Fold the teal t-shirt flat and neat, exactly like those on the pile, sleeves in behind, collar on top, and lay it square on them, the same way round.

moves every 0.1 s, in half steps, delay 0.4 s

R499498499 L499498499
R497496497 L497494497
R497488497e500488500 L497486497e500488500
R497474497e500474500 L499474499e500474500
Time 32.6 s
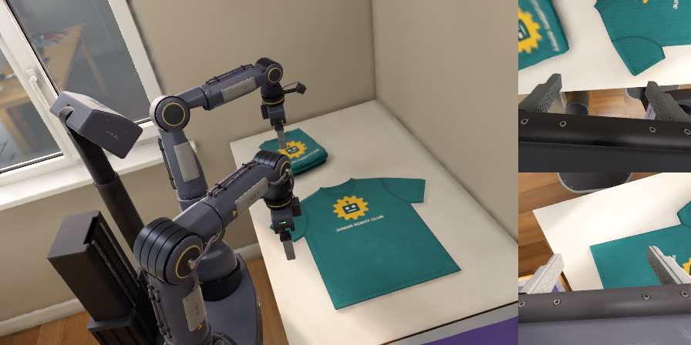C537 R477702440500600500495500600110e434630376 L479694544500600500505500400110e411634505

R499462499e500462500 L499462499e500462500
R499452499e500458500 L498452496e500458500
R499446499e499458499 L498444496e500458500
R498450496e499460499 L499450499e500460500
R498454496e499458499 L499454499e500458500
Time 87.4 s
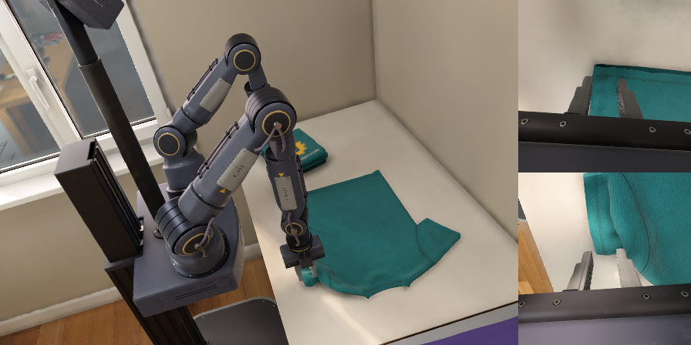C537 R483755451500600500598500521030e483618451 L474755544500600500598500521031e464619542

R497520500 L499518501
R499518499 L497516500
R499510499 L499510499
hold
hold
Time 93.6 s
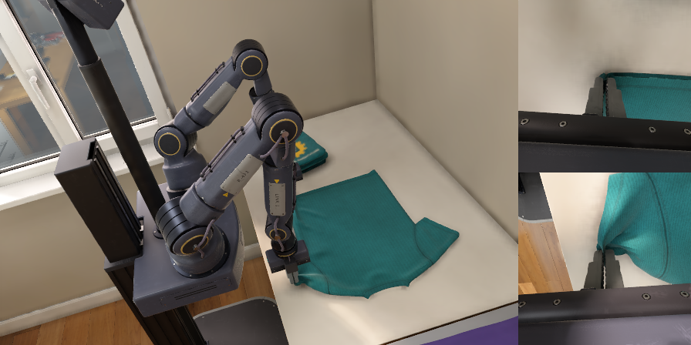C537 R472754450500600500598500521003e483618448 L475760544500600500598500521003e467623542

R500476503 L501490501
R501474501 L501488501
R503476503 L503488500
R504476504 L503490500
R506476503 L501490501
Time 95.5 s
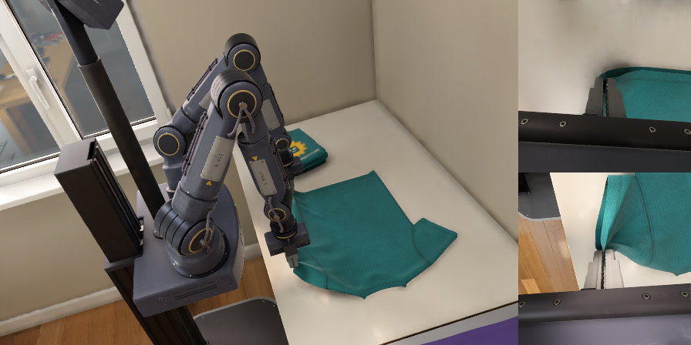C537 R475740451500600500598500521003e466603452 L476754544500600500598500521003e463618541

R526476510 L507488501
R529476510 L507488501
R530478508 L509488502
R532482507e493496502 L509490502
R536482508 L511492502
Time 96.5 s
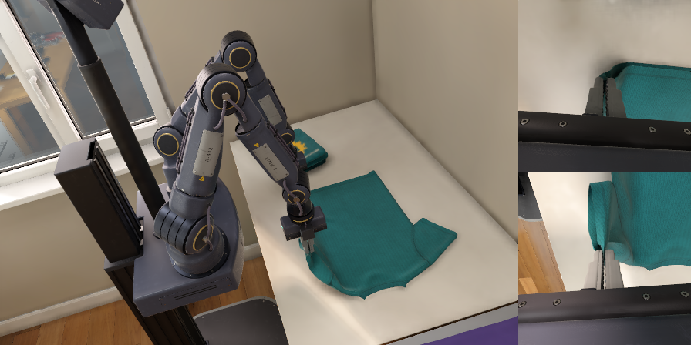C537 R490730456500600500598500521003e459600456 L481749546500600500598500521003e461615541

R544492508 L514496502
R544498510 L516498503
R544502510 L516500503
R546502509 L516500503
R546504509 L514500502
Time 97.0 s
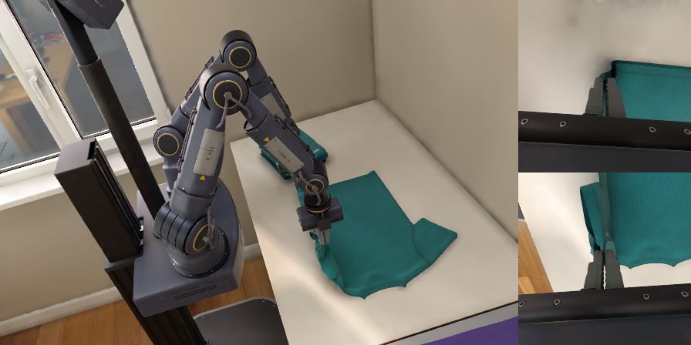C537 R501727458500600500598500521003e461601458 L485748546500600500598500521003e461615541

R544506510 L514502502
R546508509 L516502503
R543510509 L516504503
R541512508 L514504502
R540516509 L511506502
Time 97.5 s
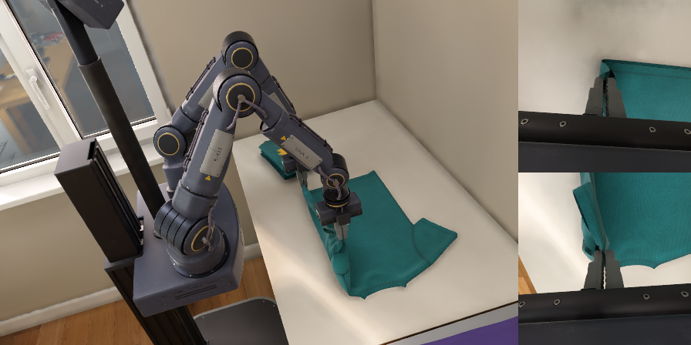C537 R514728461500600500598500521003e467607461 L489749547500600500598500521003e462616542

R540520509 L513506504
R536524508 L511508502
R534526507 L511508502
R530526505 L511510502
R529526504 L509510502
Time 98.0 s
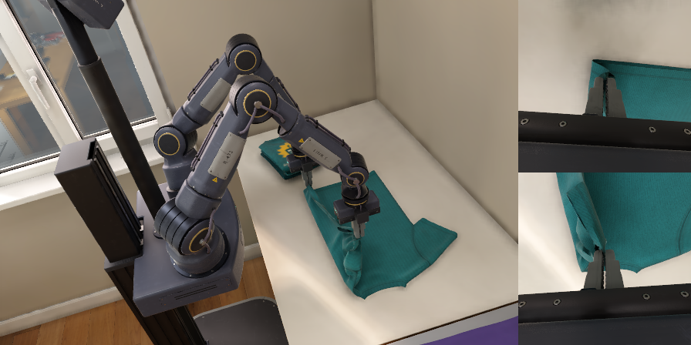C537 R525733463500600500598500521003e474614463 L494750548500600500598500521003e464619542

R526528504 L509510502
R523528504 L507510501
R520530505 L507510501
R520530505 L507510501
R519532503 L504510501
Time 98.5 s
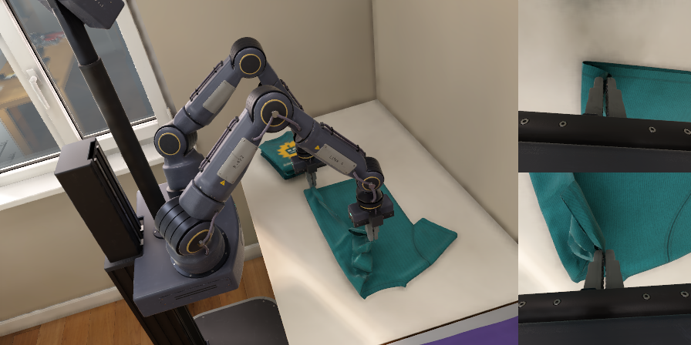C537 R534740465500600500598500521003e481623465 L497753549500600500598500521003e467622542

R514530502 L503510500
R507518501 L503506500
L500502500
hold
hold
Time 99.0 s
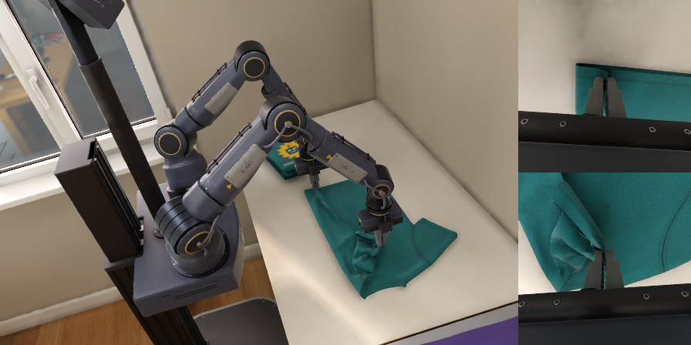C537 R539749466500600500598500521003e487631466 L499756549500600500598500521003e469625543

hold
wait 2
R487484496 L494494497
R476472494 L490488496
R468464493 L487486496
R467466492 L486488498
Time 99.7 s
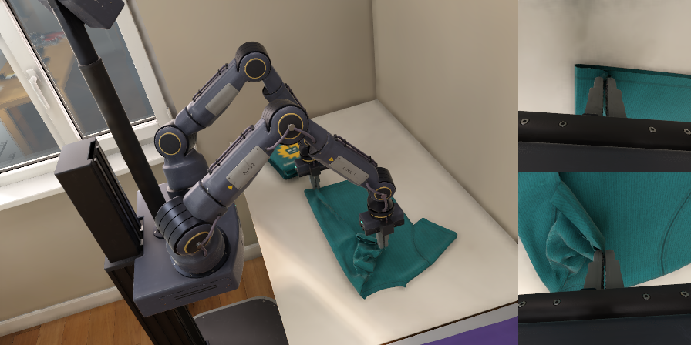C537 R540749466500600500598500521003e487632466 L499757550500600500598500521003e469625543

R466466491 L486488498
R463468491 L486488498
R461470492 L484490497
R460472491 L486490498
R458474489 L486492498
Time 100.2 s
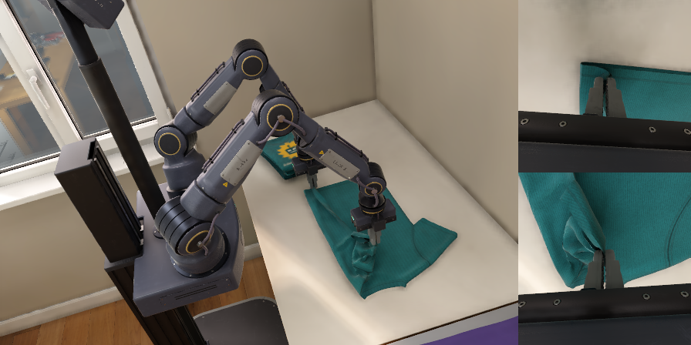C537 R532741464500600500598500521003e481622464 L496754549500600500598500521003e467622542

R456478490 L484494497
R454484488 L483496495
R451488488 L483498495
R444490487 L483498495
R435490485 L480500495
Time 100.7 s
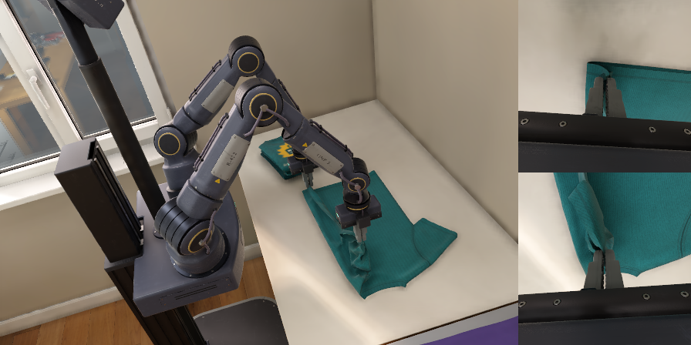C537 R522735462500600500598500521003e474613462 L492752548500600500598500521003e465620542

R431490484 L477500496
R431492484 L477500496
R438494485 L480500495
R447496487 L484502497
R463496491 L489502498
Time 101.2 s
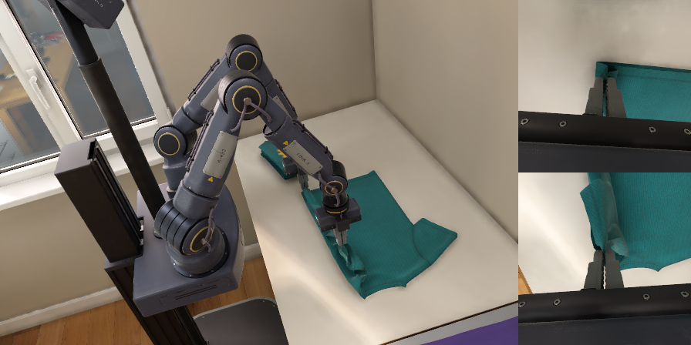C537 R507732458501600500598499521003e466606459 L488752547500600500598500521003e464619542

R480498495 L494500497
R501500501 L499500499
R520504505 L504502501
R539508508 L509502502
R554510511 L514502502
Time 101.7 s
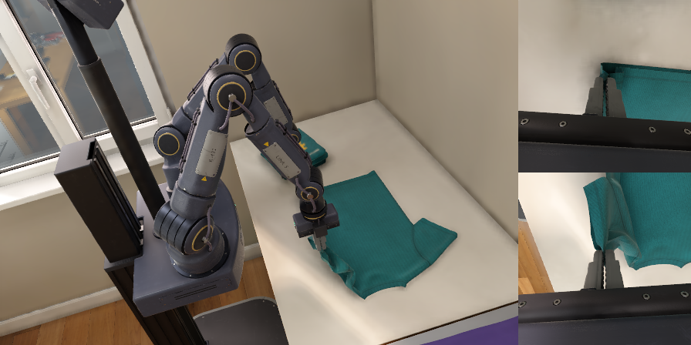C537 R495731456500600500598500521003e462601457 L484752546500600500598500521003e464618542

R562512512 L514502502
R566512513 L514502502
R563514514 L516502503
R559516512 L513502504
R550518510 L511502502
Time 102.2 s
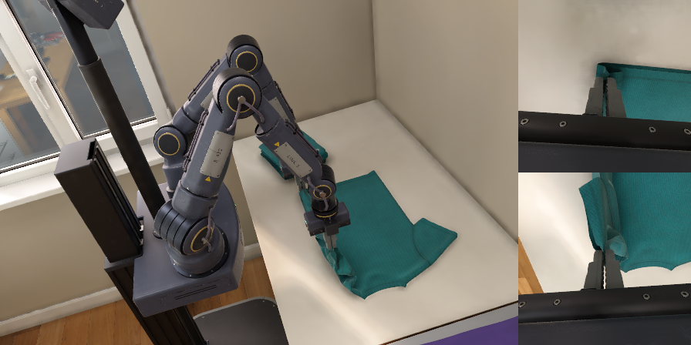C537 R507733458500600500598500521003e468607459 L487753547500600500598500521003e465619542

R544518508 L509502502
R539522508 L509504502
R534526507 L509506502
R532530507 L509508502
R530532505 L507508501
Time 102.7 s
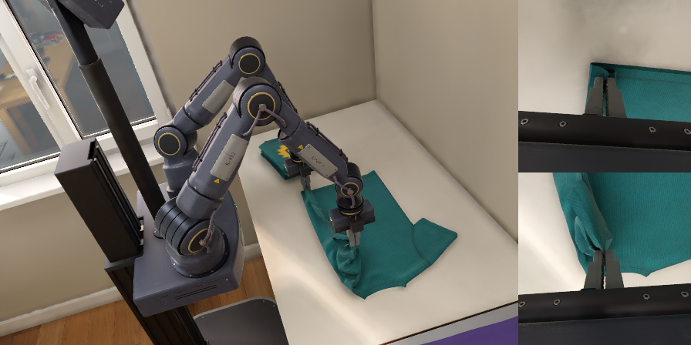C537 R522738461500600500598500521003e476615462 L491754548500600500598500521003e466621542

R529534507 L507508501
R527536506 L507508501
R526538504 L504510501
R523538504 L504510501
R520538505 L504510501
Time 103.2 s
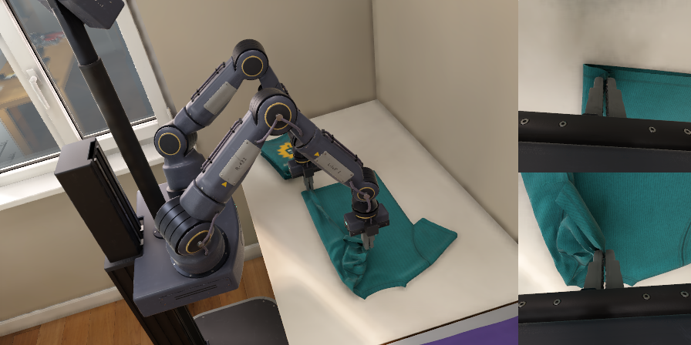C537 R531747463500600500598500521003e483625464 L494756548500600500598500521003e468624542

R519536503 L504508501
R510522501
hold
L499498499
hold
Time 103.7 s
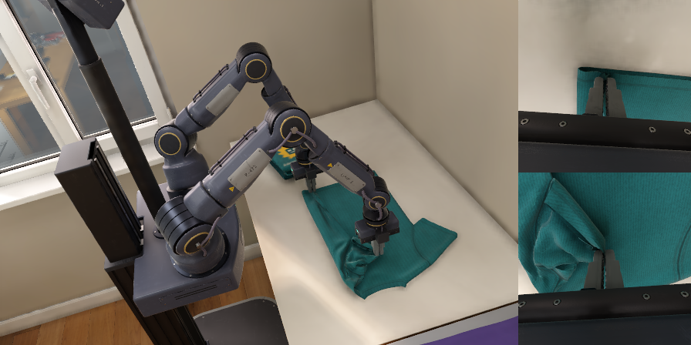C537 R537757465500600500598500521003e489635465 L495759549500600500598500521003e469626542

hold
hold
R500498500
hold
R499498501
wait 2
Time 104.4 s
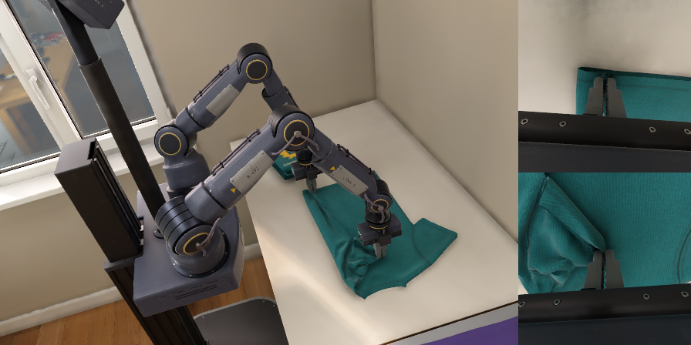C537 R537758465500600500598500521003e490636465 L495759549500600500598500521003e470627542

hold
R504502501
R510504504
R513506504
R513504504
hold
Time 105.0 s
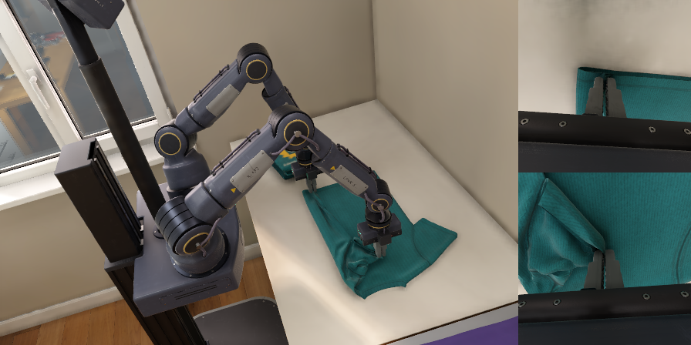C537 R538758465500600500598500521003e490637466 L495759549500600500598500521003e470627542

R501500501
hold
hold
R499498499500500500514 L499500499500500500513
hold
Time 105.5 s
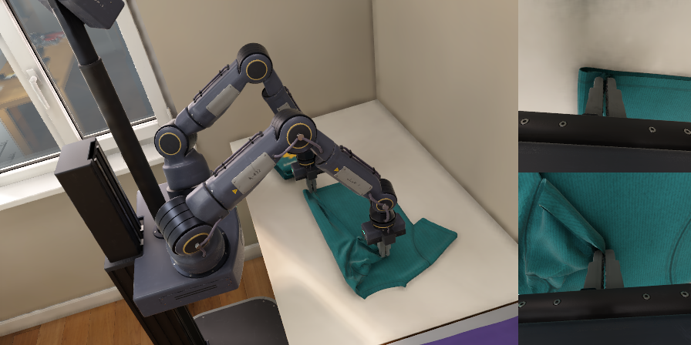C537 R540759466500600500598500521003e491639466 L495759549500600500598500521003e470627542

hold
hold
hold
hold
R499500499500500500517 L499498501500500500518
hold
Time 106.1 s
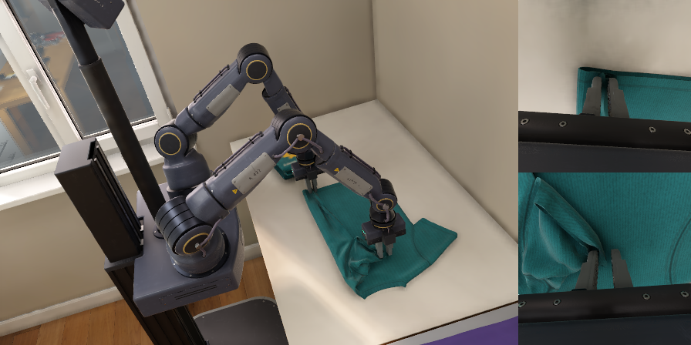C537 R541759466500600500598500521017e491639466 L495759549500600500598500521016e470627542

hold
R497498500 L499498499
hold
hold
R500496500
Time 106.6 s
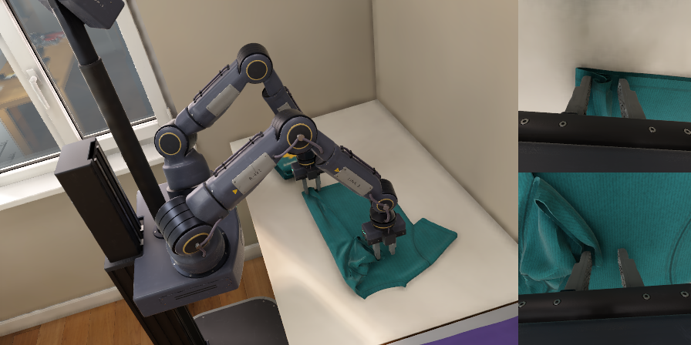C537 R540759466500600500598500521034e491639466 L495759549500600500598500521034e470627543

R504484501 L504488501
R507470501 L511476502
R506462500 L511470502
R501462499 L504470501
R497462495 L500472500
R494464489 L499472499
R491464484 L498472496
R485466478 L498472496
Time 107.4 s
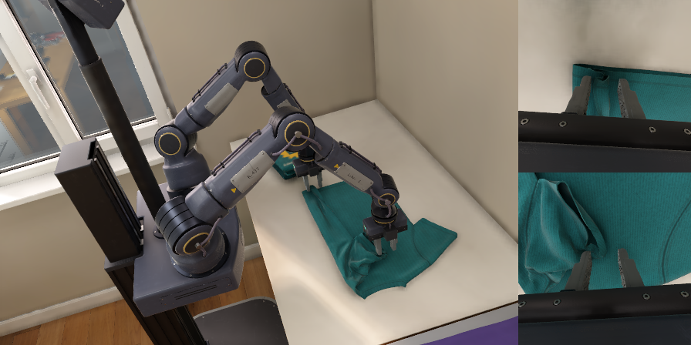C537 R542753466500600500598500521034e489635465 L498755549500600500598500521034e467623542

R480468471 L497474495
R478470467 L497478495
R475472462 L497478495
R472474459 L495482493
R471480460 L497484492
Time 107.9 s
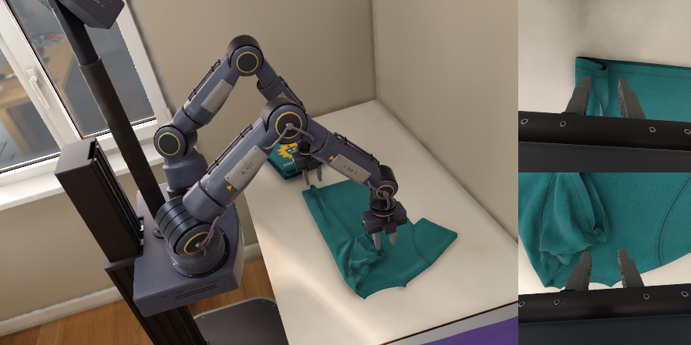C537 R540744462500600500598500521034e486627462 L498748549500600500598500521034e464618541

R470484465 L497486492e493492502
R480490477
R491494492
hold
hold
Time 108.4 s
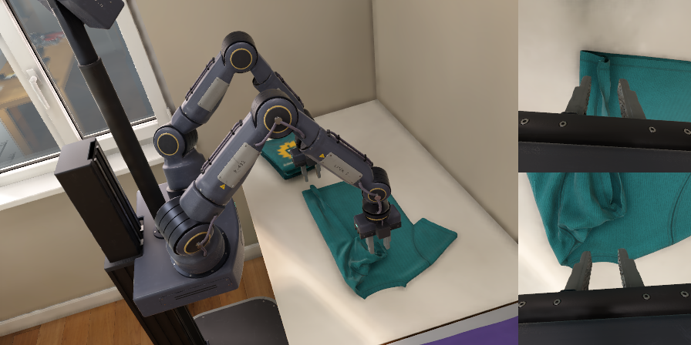C537 R533738452500600500598500521034e482619456 L497743547500600500598500521034e461614540

R485500505 L494500497500500500497
R472502513500500500496 L491502495500500500495
R466504517501498499500 L490504493
R466506517500498497494 L490504493
R466508517 L491506495501500499500
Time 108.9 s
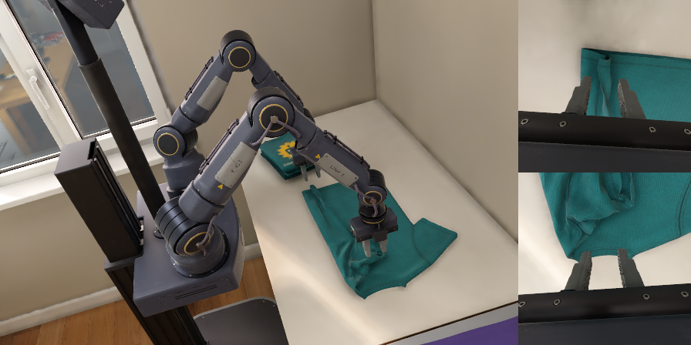C537 R532737451500600500598500521034e481618456 L497743547500600500598500521034e461614540

R467508516500500500493 L491508495500500497495
R467510516 L491510495
R468512517501498499500 L491510495
R468516517 L491512495
R471516514501498499495 L491512495501500499495
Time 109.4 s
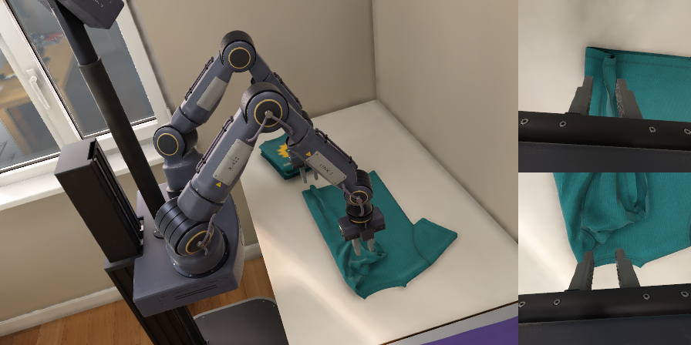C537 R523739455501600500598499522025e478615458 L495744545501600501598499521024e461615539

R472516513 L493512493
R475518513499500499497 L494514495501500499497
R479520511499500499500 L493516496
R482520511 L494516497
R485520508501498499500 L496516496
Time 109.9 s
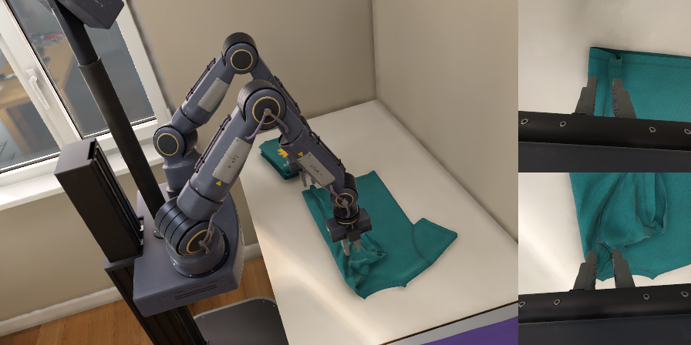C537 R515743459502600501597498523020e477615460 L493747544502600501598498521019e463616538

R489520506501498499496 L497516497499500499496
R493522505 L497516500
R496522504 L497516500
R497524503 L499518499501500499500
R497526503 L499520499
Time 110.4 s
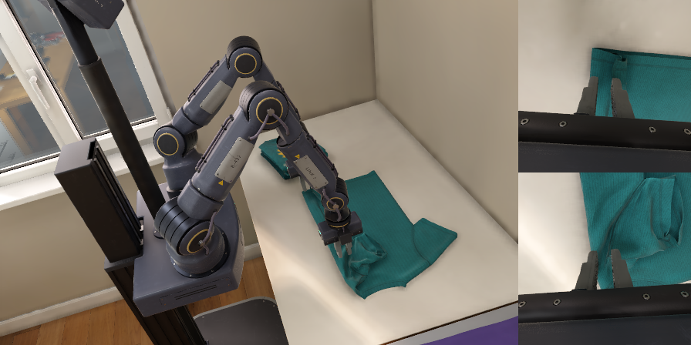C537 R511749462503600500597497524013e479618462 L492752543502600501598498521012e465620538

R499528501 L500520500
R499526501 L499520501
R497528500 L499520499
R497524500 L499518499
R497514500 L499512499
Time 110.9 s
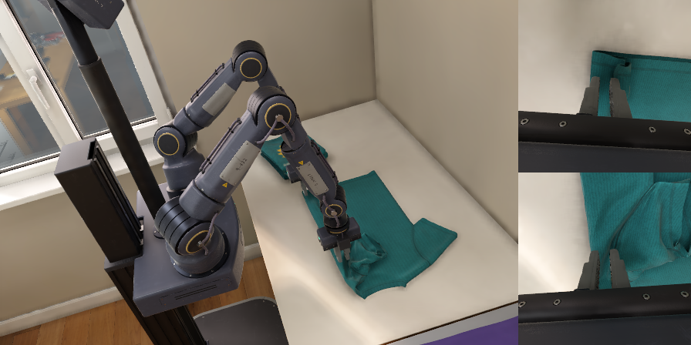C537 R510755463503600500597497524013e483623463 L492757543502600501598497521012e468624538

R500504500
hold
hold
R499500499501500499510 L497502500500500500507
hold
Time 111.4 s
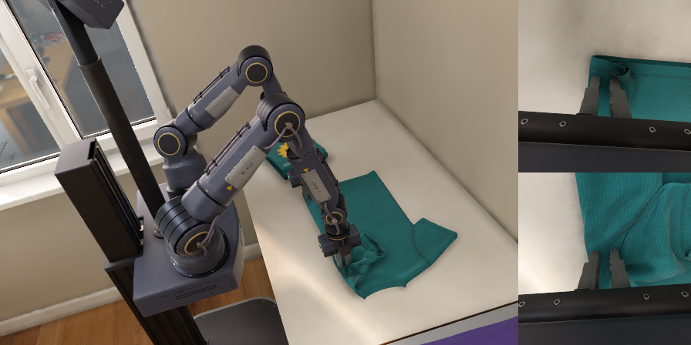C537 R510761463503600501597497524013e485627464 L492761543503600501598497521012e470627538

hold
hold
hold
hold
R497500500500500500510 L497502500499500501506
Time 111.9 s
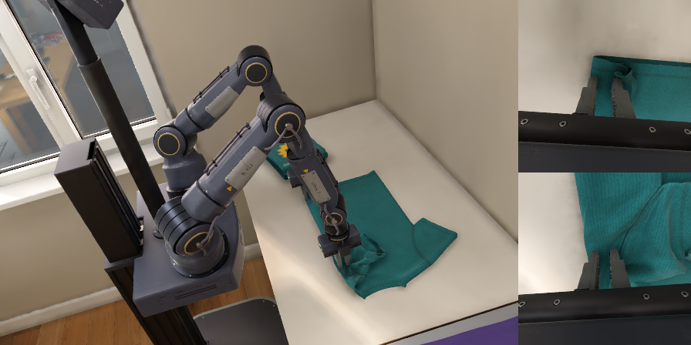C537 R510761463504600501597496524017e486627463 L492761543503600501598497521019e470627538

R501500501 L500502500
R507500501499500501510 L504502501500500500506
R510500501 L507502501
R510500501499500499510 L507502501500500500507
R509498502 L506502503
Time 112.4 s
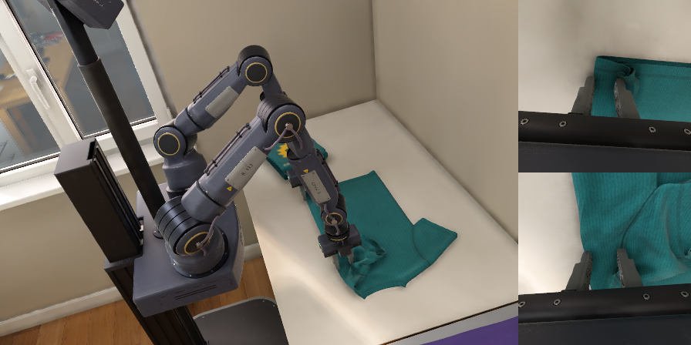C537 R510761463504600501597496524032e486627463 L492761543503600501598497521025e470627539

R510498504500500500509 L506500503500500500507
R510498504 L506500503
R511500502500500500510 L507502501501500501506
R510498501 L506502503
R510498501501500499510 L506500503499500501507
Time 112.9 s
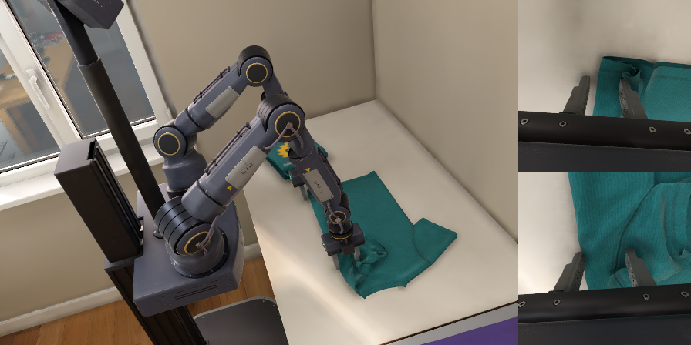C537 R513761464503600500597497524061e485628465 L494761543503600501598497521044e470627539

R509498502 L506500503
R510498504500500500509 L507500501500500500506
R510498504 L506500500
R511498502500500500510 L504500501500500500506
R510498501 L504500501
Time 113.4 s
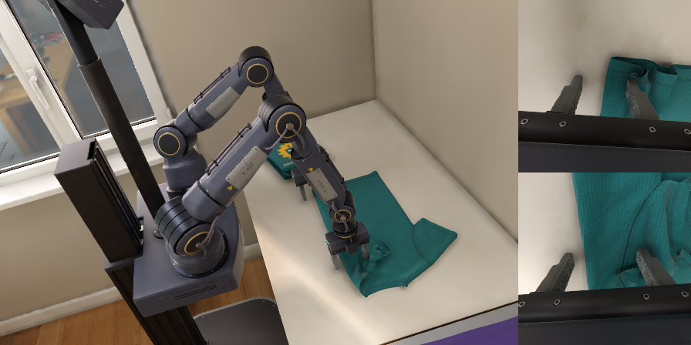C537 R516761465504600501597496524081e486629465 L496761544503600501598497521057e471628539

R510498501500500500509 L506500503500500500507
R509500502 L507500501
R509500502 L507500501
R509498502 L504500501
R510498501 L504500501
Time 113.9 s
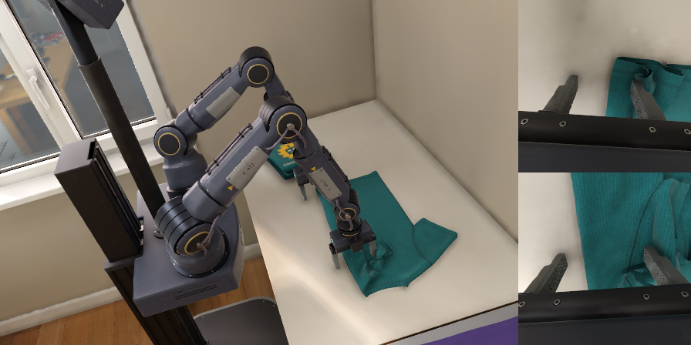C537 R519761465503600501597497524110e486630465 L498761544503600501598497521075e471628539

R506498503
hold
L500500500
hold
hold
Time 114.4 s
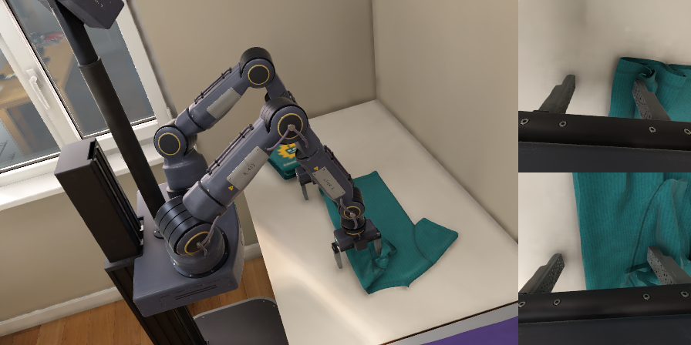C537 R522761466503600501597497524110e487631466 L500761545503600501598497521075e471629539

hold
hold
hold
hold
hold
